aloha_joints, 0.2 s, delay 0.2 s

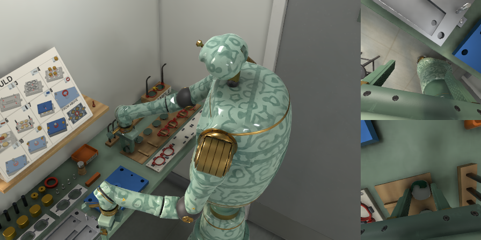R joints 40 11 -37 47 57 -91 -25, 506 -217 851, 0 -1 -100, 94 -35 0, 43. L joints 10 -5 9 97 41 -131 38, 387 264 910, 0 0 -100, 0 -100 0, 110. Torso joints 499. Base. Camera -93 1138 2321, 18 -73 -66, -97 -26 1
[0.174, -0.091, 0.158, 1.688, 0.720, -2.290, 0.662, 1.00, 0.694, 0.195, -0.643, 0.817, 0.996, -1.594, -0.433, 0.40, 0.499, 0.000, 0.000, 0.000]

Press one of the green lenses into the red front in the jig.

[0.174, -0.091, 0.158, 1.688, 0.720, -2.290, 0.662, 1.00, 0.693, 0.198, -0.640, 0.830, 1.001, -1.608, -0.425, 0.29, 0.499, 0.000, 0.000, 0.000]
